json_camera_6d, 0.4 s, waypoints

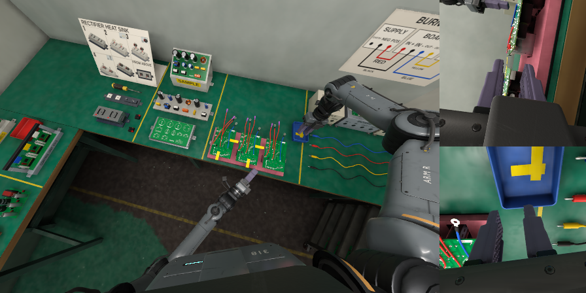R 454 -81 797, -11 51 85, 99 15 4, 28. L 178 133 758, 70 -68 23, 0 32 95, 24. Base. Camera 818, 0 -31 -95
{"right": {"position": [0.454, -0.081, 0.797], "rotation": [0.106, -0.845, 0.524, 0.988, 0.149, 0.040], "gripper": 0.028}, "left": {"position": [0.178, 0.133, 0.758], "rotation": [0.716, 0.664, -0.218, -0.003, 0.316, 0.949], "gripper": 0.024}, "base": [0.000, 0.000, 0.000]}

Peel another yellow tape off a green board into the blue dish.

{"right": {"position": [0.372, -0.060, 0.768], "rotation": [-0.386, -0.892, 0.236, 0.861, -0.257, 0.439], "gripper": 0.028}, "left": {"position": [0.072, 0.117, 0.763], "rotation": [0.715, 0.664, -0.218, 0.001, 0.312, 0.950], "gripper": 0.024}, "base": [0.000, 0.000, 0.000]}
